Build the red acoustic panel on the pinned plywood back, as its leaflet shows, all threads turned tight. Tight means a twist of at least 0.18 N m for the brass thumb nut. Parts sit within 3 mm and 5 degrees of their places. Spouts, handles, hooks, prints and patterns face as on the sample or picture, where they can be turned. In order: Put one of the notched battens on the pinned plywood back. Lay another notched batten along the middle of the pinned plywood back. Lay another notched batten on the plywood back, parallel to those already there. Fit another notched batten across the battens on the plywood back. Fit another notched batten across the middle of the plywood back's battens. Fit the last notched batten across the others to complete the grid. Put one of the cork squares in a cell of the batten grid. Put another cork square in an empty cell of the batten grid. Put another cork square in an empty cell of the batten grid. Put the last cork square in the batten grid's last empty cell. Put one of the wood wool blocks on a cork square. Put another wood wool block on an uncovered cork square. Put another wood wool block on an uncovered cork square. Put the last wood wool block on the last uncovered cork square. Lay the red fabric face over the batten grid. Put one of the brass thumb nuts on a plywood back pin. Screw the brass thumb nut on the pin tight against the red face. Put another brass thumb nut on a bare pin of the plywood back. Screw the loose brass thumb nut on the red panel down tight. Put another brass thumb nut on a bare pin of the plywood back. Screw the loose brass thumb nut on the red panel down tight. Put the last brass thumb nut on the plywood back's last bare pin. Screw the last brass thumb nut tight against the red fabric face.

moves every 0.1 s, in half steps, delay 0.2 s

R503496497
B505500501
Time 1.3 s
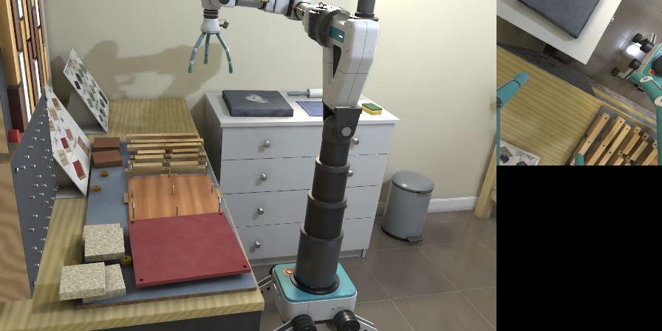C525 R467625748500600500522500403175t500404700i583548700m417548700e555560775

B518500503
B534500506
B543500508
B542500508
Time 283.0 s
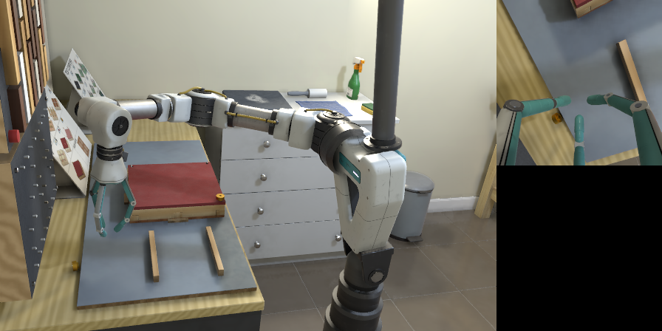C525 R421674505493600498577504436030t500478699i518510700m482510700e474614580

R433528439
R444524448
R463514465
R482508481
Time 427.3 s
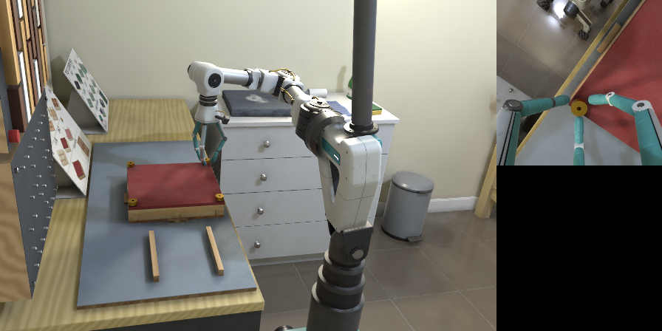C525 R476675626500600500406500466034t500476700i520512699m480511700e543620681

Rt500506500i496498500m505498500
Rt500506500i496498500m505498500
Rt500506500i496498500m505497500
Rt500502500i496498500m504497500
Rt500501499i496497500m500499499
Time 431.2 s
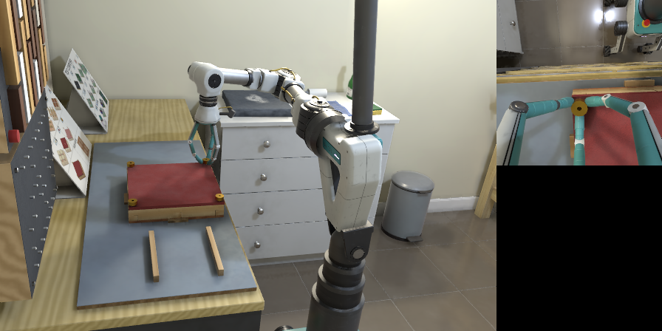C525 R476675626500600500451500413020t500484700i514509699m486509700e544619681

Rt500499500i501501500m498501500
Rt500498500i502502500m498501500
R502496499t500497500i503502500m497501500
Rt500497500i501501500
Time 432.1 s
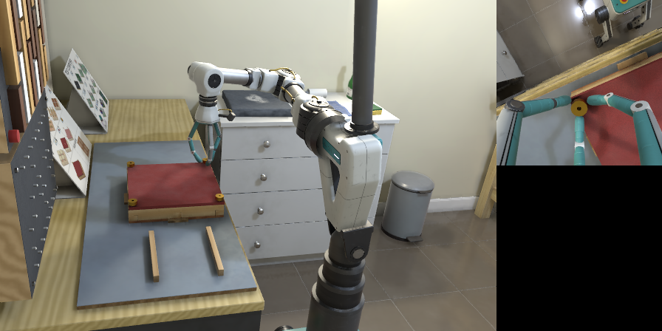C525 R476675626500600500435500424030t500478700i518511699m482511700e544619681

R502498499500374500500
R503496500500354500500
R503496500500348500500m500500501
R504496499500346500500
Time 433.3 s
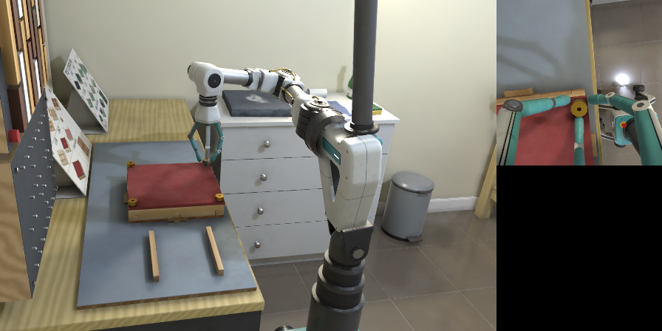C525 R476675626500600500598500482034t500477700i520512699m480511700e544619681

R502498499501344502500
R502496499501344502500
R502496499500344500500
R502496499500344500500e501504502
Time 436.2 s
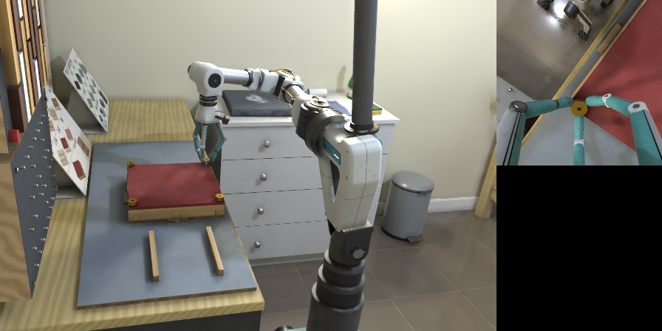C525 R476675626500600500406500465021t500483700i515509700m485508700e544619681

R502498499500508500500t500511496i488493495m515492495
R502498499500546500500e503508503
R502498499500590500500i488494496m513492495
R502498499500626500500m512491495
R502498499500644500500i487495496
R502496499500652500500
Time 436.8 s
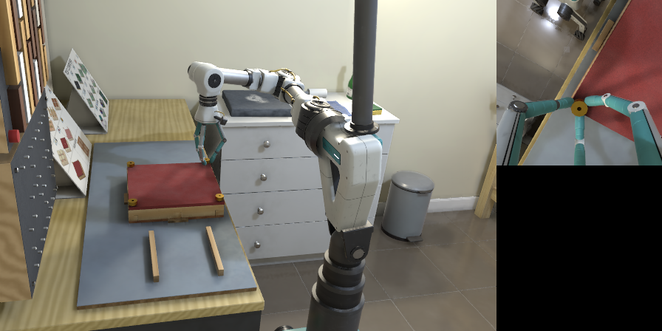C525 R476675626500600500400500491020t500484699i515508699m487509699e544620681

R502498499500654500500
R503498497500656500500e504502502
R503498497500656500500
R503498497500656500500
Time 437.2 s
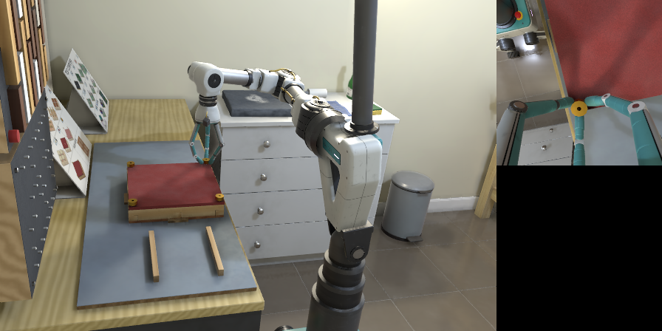C525 R476675626500600500423500564020t500484699i515508699m486508699e544619681

R502498499500656500500i487496495m512490495
R502498499500656500500e500504500
R502498499500656500500
R503496497500656500500
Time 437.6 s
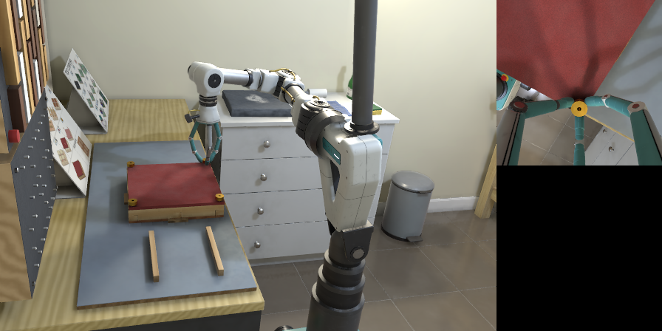C525 R476676626500600499495501600020t500484699i514509699m486508699e544619681

R503498497500656500500
R503496497500656500500
R503498497500656500500
R503498497502656499500e503504503
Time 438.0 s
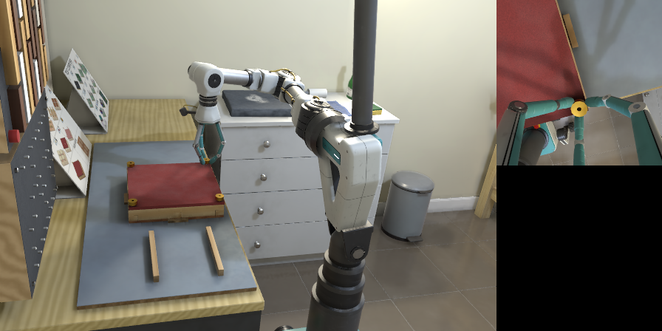C525 R476676626500600499570501571020t500484699i514509699m486508699e544619681

R503498497502656499500
R503496497502656499500
R503496497500658500500
R503498497501658502500i488494496
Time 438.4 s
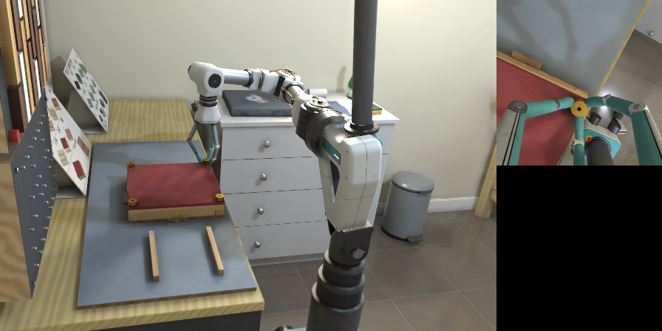C525 R476676626500600500600500497020t500484699i514509699m486508699e544620681

R503498497501656502500
R503498497500656500500e501504502
R502498499500656500500
R502498499500656500500
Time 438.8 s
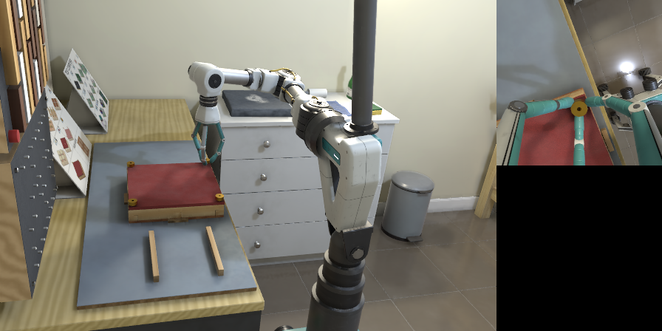C525 R476676626500600500565500424020t500484699i514509699m486508699e544619681

R502498499500656500500
R502498499500656500500
R502498499500650500500t500507498i491496497m509493497
R502498499500610500500t500502499i497499499m503497499
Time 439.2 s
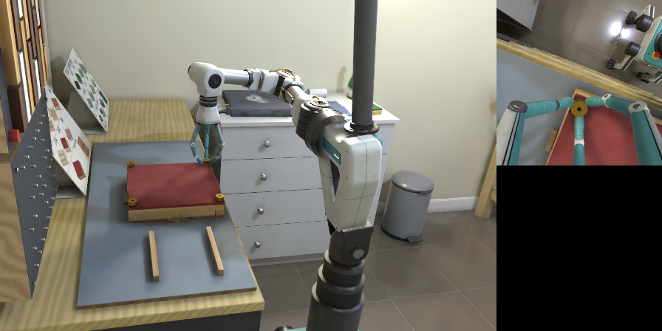C525 R476676626500600500489500401020t500484699i515509699m486508699e544619681

R502498499500566500500t500499500i501500500m499500500
Rt500499500i501501500m499500500
Rt500498500i501501500m498501500
Rt500498500i501501500m498501500
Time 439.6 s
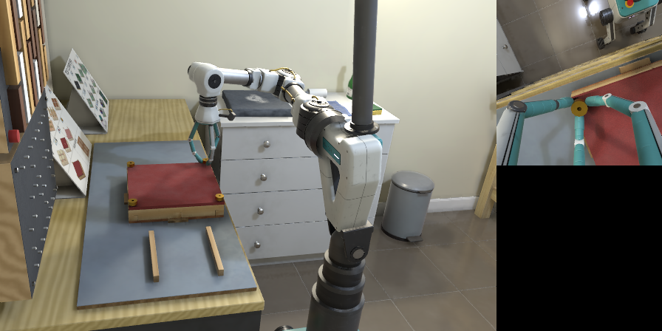C525 R476676626500600500437500422023t500483699i516509699m485509700e544619681

R503496497t500498500i501501500
Rm498501500
R503496497500492500500t500497500i502501500m497501500
R503496497500454500500m497501500e501508502
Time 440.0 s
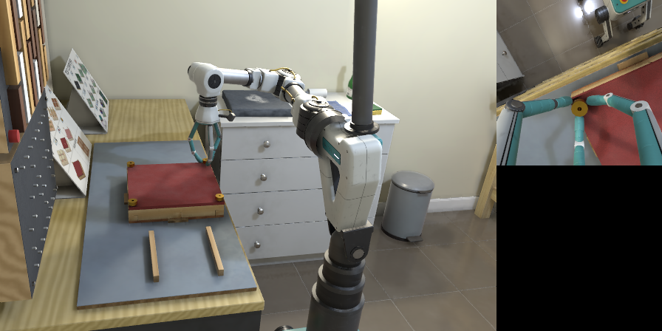C525 R476676626500600500435500424028t500480699i518510699m483510700e544619681

R502496499500410500500
R502498499500374500500
R502498499500356500500
R503498497500348500500
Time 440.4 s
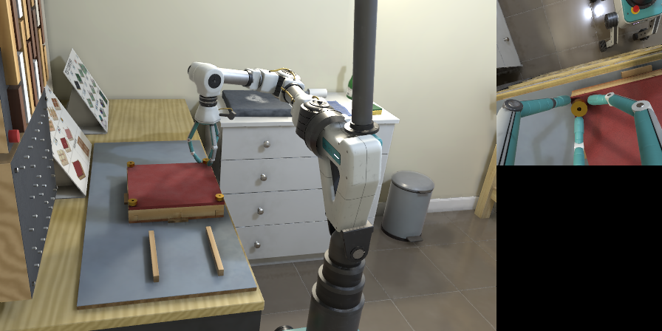C525 R476676626500600500465500406033t500478699i519511699m480511700e544619681

R503496497500344500500
R503496497500344500500e503506503
R503496497500344500500
R502498499500344500500
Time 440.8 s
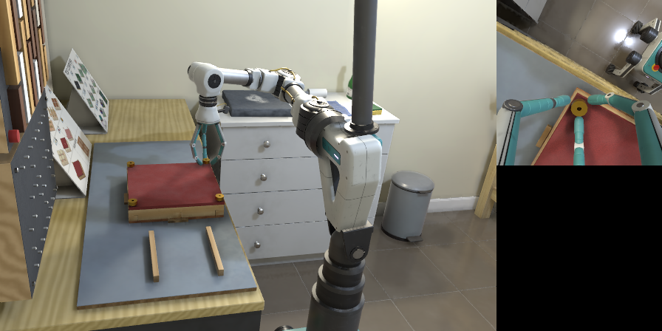C525 R476676626500600500544500410033t500478699i519511699m480511700e544619681

R502498499500344500500
R502498499498344501500
R502496499498344501500
R503498497498344501500e505508503
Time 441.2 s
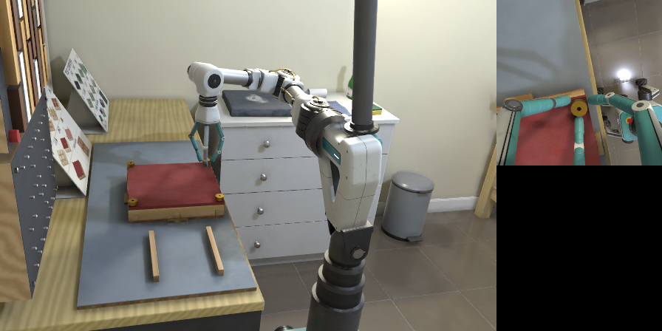C525 R476676626500600500596500471033t500478699i519511699m480511700e544619681

R503498497500344500500
R503498497501344502500
R502496499501344502500
R502496499500344500500
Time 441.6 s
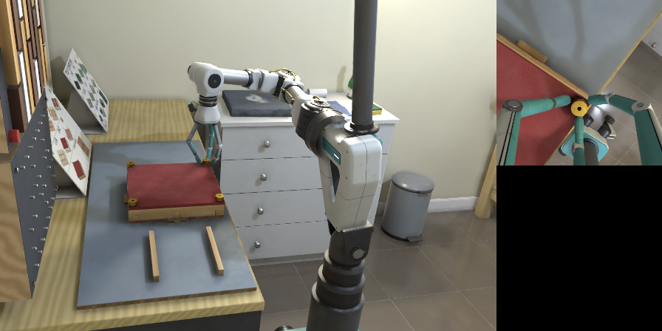C525 R476676626500600500586500551033t500478699i519511699m480511700e544620681

R502496499500344500500
R502498499500344500500
R502498499500344500500e505504503
R504498499500344500500
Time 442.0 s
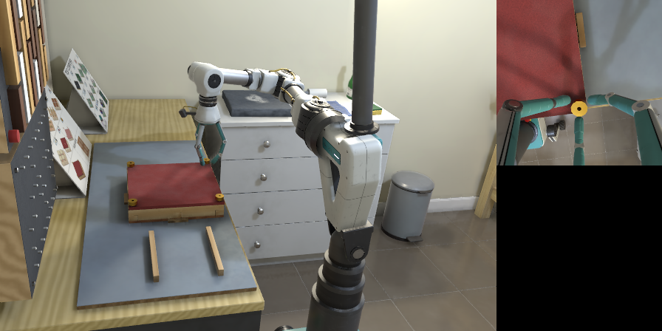C525 R476676626500600500521500598033t500478699i519511699m480511700e544619681

R503498497500344500500
R503496497500344500500
R503496497500344500500
R502496499500344500500e501504502
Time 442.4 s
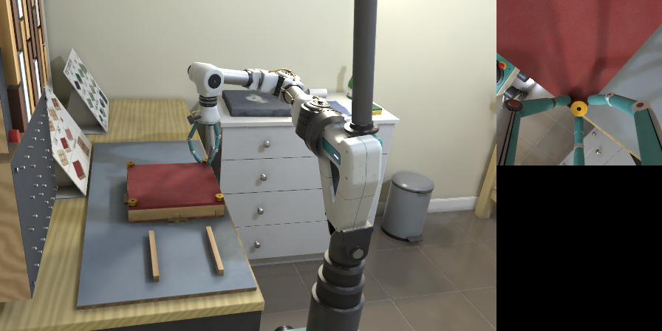C525 R476676626500600500442500582033t500478699i519511699m480511700e544620681

R502498499500344500500
R502498499500344500500
R502498499500352500500
R503498497500390500500
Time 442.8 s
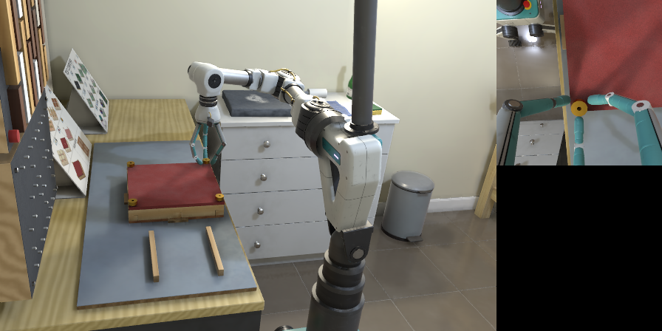C525 R476676626500600500401500513033t500478699i519511699m480511700e544620681

hold
hold
R502496499500490500500
hold
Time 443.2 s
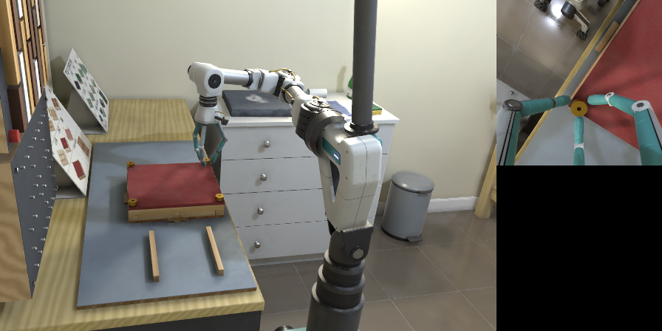C525 R476676626500600500406500466033t500478699i519511699m480511700e544620681

hold
hold
Rt500502501i499499501m503499500
Rt500504501i497498501m505497500
Rt500505500i496498500m505497500
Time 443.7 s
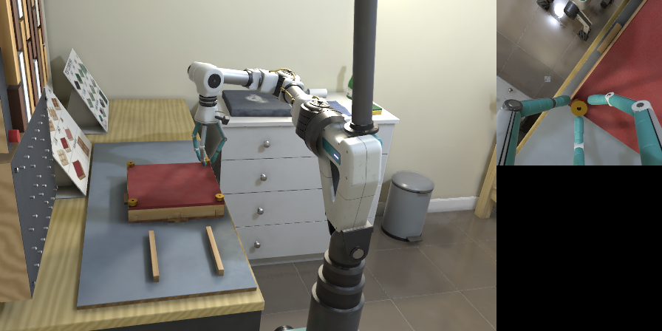C525 R476676626500600500406500465032t500478699i519511699m480511700e544619681

Rt500506500i495497500m505497500
Rt500502500i495497500m505497500
Rt500502499i499500499m502499499
R503498497t500507497i493496497m508496497
Rt500513495i486492494m514492494
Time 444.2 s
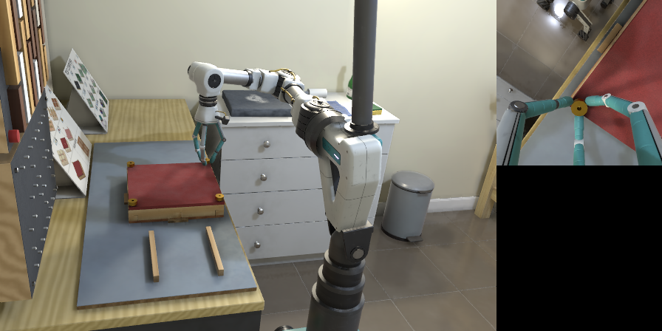C525 R476676626500600500406500465021t500483699i515508699m486508700e544619681

R503498497500508500500t500516495i482490493m518490493
R503496497500546500500
R502496499500590500500t500514496m518489493e497506500
R502496499500626500500
R502496499500644500500
R502496499500652500500t500509497i487495496m512491495
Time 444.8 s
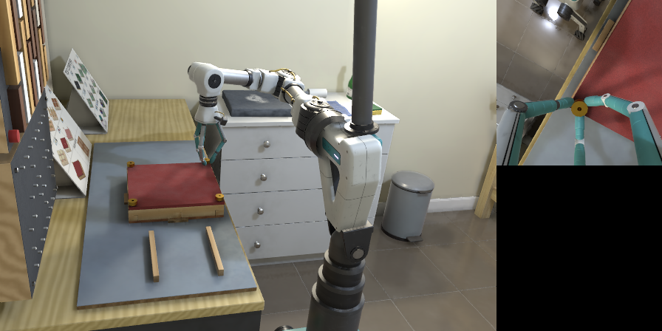C525 R477676626500600500400500491019t500484699i515507699m487509699e544620681

R502496499500656500500i487496496m511490495
R502498499500656500500
R503498497500656500500
R503496497500656500500e501506502
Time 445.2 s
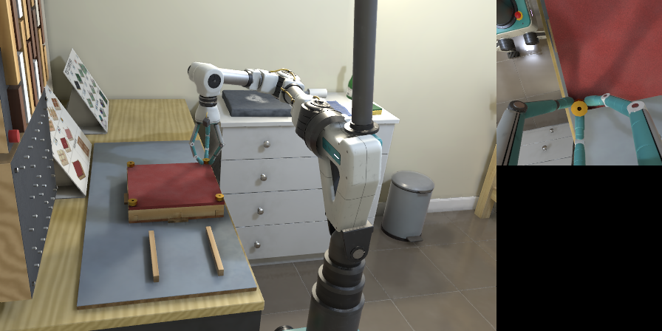C525 R476676626500600500424501565020t500483699i515507699m486508699e544620681

R503496497500656500500
R502496499500656500500
R502498499500656500500
R503498497502656499500
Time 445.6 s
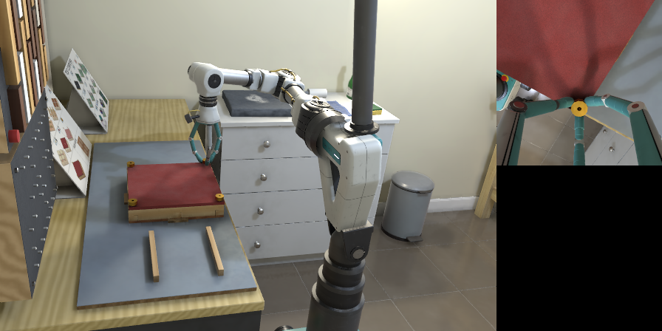C525 R476676626500600499496501600020t500483699i514508699m486508700e544620681

R503498497502656499500
R503496497502656499500
R503496497501656502500i486496496e505504503
R503498497501656502500
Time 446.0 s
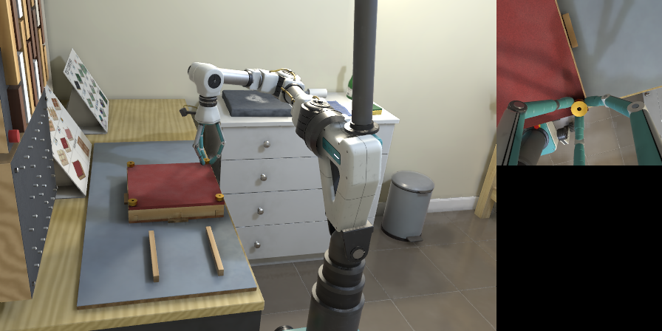C525 R476676626500600500570500571020t500484699i514508699m486508700e544619681

R503498497501656502500
R503498497500656500500
R502496499500656500500
R502498499500656500500e501504502
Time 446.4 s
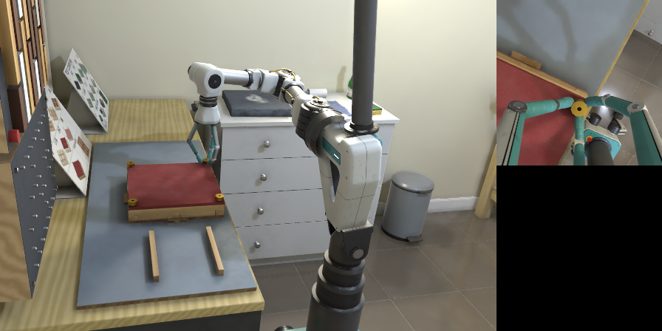C525 R476676626500600500600500496020t500483699i514508699m486508699e544619681

R503498497500656500500
R503498497500656500500
R503498497500656500500
R502498499500658500500
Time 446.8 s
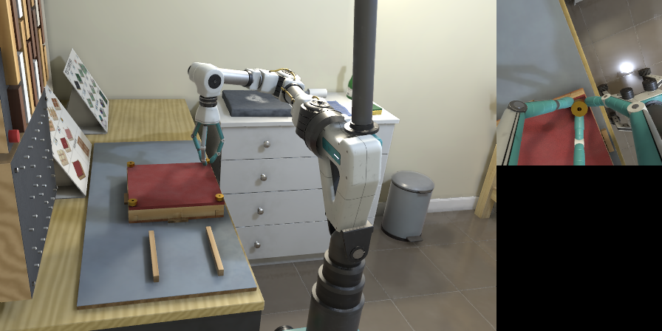C525 R476676626500600500565500424020t500483699i514508699m486508699e544620681

R502498499500658500500
R502498499500656500500e501504502
R502498499500648500500t500507498i490497497m509492496
R502498499500610500500t500502499i497499499m503497499
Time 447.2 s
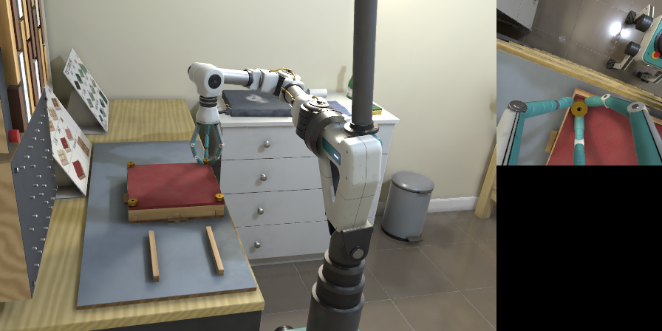C525 R476676626500600500488500401020t500484699i514508699m486508699e544619681

R502498499500566500500t500499500i501500500m499500500
Rt500499500i501501500m499501500
Rt500498500i501502500m498500500
Rt500498500i501502500m497501500
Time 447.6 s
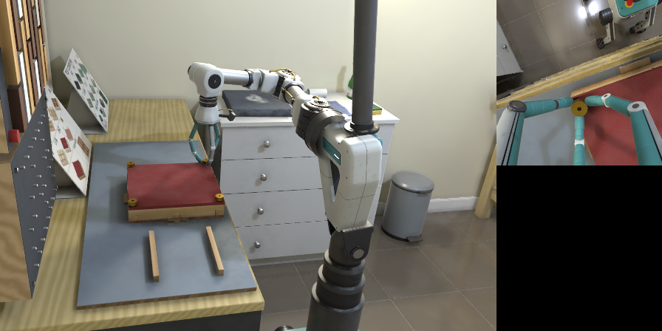C525 R476676626500600500437500422023t500482699i516508699m485509699e544619681

Rt500498500i501502500m497501500
Ri501502500m497501500
R503498497500492500500t500498500i503502500m497501500
R503496497500454500500t500498500i504503500m496502500
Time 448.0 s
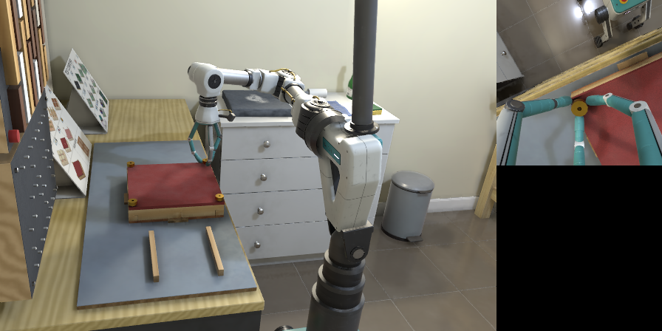C525 R476676626500600500435500424028t500480699i517510699m483510699e544619681

R503496497500410500500t500498500m496502500
R503496497500374500500i502501500
R503498497501356502500i500499500m501500500
R502498499501348502500i499499500e500504500
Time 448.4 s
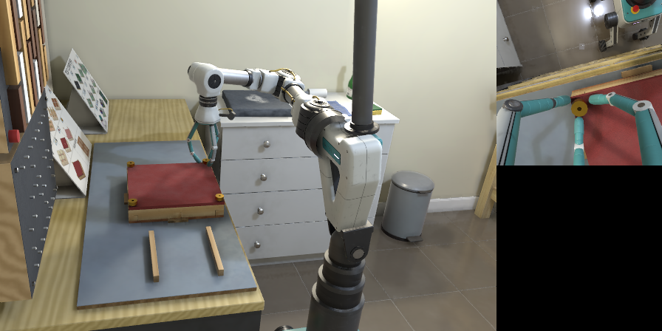C525 R476676626500600500465500406035t500477699i521513699m478512699e544619681

R502496499501346502500
R502496499500344500500
R503498497500344500500
R503498497500344500500
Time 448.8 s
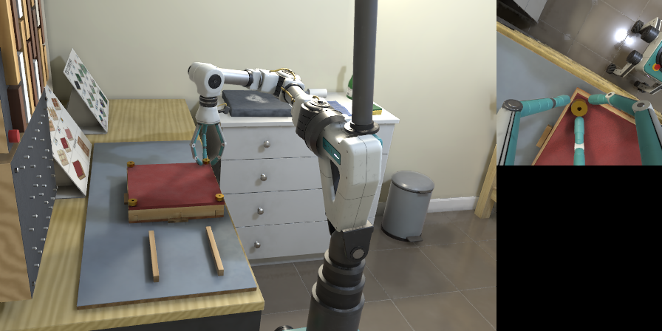C525 R476676626500600500544500410034t500477699i520512699m480512699e544619681

R503498497500344500500
R502498499500344500500e501506502
R502496499500344500500
R502496499500344500500
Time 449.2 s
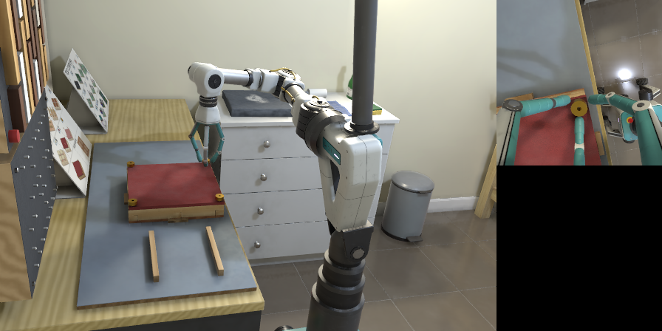C525 R477676626500600500596500471034t500477699i520512699m480512699e544619681

R502496499500344500500
R503496497500344500500
R503498497500344500500
R503498497500344500500e505504503
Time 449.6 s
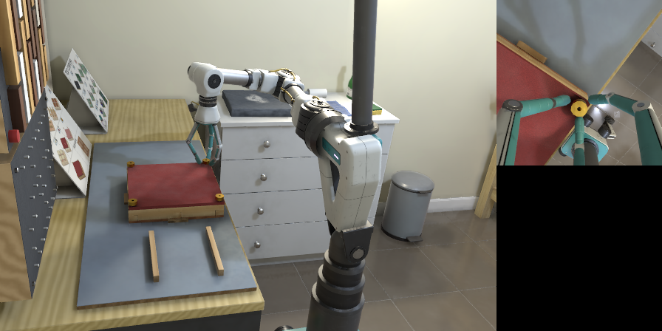C525 R476676626500600500586500551034t500477699i520512699m480512699e544619681

R503498497498344501500
R502496499498344501500
R503498500500344500500
R502498499500344500500
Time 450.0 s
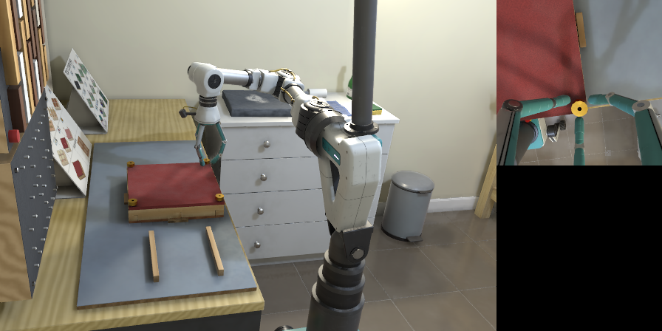C525 R476676626500600500521500598034t500477699i520512699m480512699e544620681

R502498499500344500500e501502502
R502496499500344500500
R503496497500344500500
R503498497500344500500
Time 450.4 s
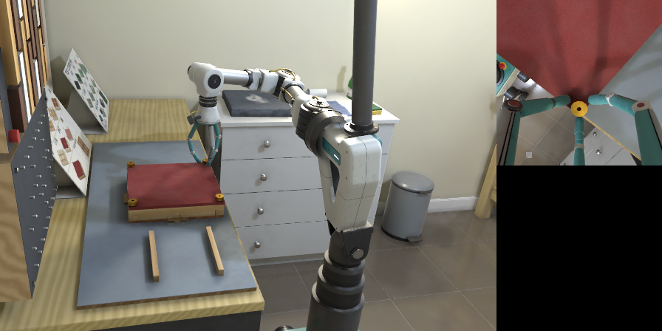C525 R476676626500600500442500582034t500477699i520512699m480512699e544619681

R503498497500344500500e503506503
R502498499500344500500
R502496499500352500500
R502498499500390500500
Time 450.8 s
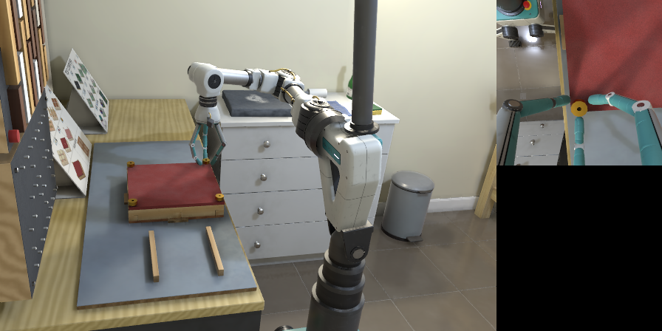C525 R476676626500600500401500513034t500477699i520512699m480512699e544620681

R503496497500434500500
hold
hold
hold
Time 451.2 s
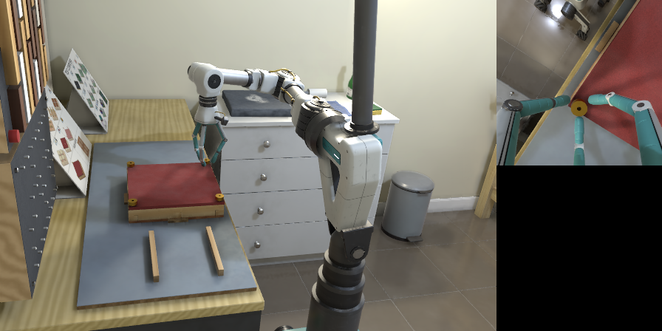C525 R476676626500600500406500466034t500477699i520512699m480512699e544620681

R502498499
hold
Rt500502500i498499500m502499500
Rt500504500i496498500m504498500
Rt500504500i496498500
Rt500504500i496498500m504498500
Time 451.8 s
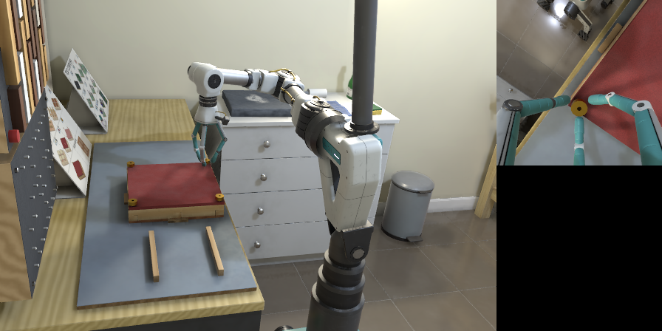C525 R476676626500600500406500465031t500478699i519511699m481511699e544620681

Rt500504500i496498500m503498500
Rt500499500i496497500m503498500
Rt500503499i497498499m503498499
Rt500511496i488492495m513493495
Rt500515495i483490493m517490493
